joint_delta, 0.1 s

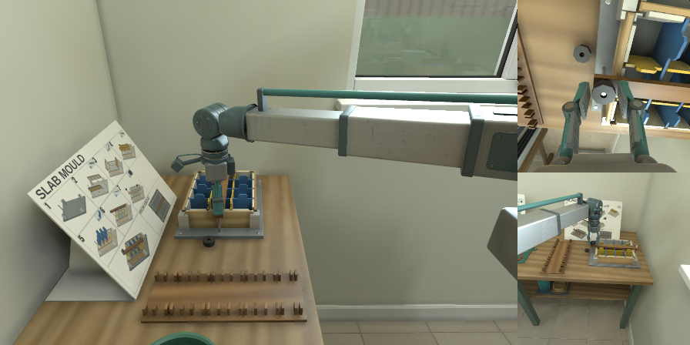R joints -64 85 181 180 0 -85 -37, 405 736 100, 0 0 -100, 98 19 0, 38. Torso joints 706. Base. Camera -334 623 567, 89 1 -45, 1 -100 1

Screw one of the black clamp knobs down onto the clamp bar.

R500500500500499499130500 B500500500
